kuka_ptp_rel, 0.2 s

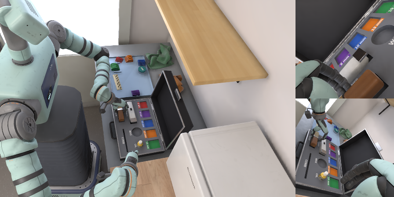R joints 25 55 6 110 129 -111 0, 421 -292 242, 3 10 -99, 35 93 11, 50, tips 13 8 105, 18 70 106, 3 71 105. L joints 44 31 -69 122 57 -132 141, 373 70 61, 3 2 -100, -98 -19 -3, 23, tips 13 -21 105, 17 -56 105, 4 -57 105. Torso joints 289. Base. Camera 381 -592 1061, 11 60 -79, 99 -3 12

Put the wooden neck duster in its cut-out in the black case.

R: PTP_REL {A1 0.05, A2 0.03, A3 -0.01, A4 -0.02, A5 0.04, A6 -0.01, A7 0.03}
R: GRIP(49.4)
L: PTP_REL {A1 0.82, A2 0.45, A3 -1.81, A4 -0.92, A5 -1.19, A6 2.29, A7 0.19}
L: GRIP(8.9)
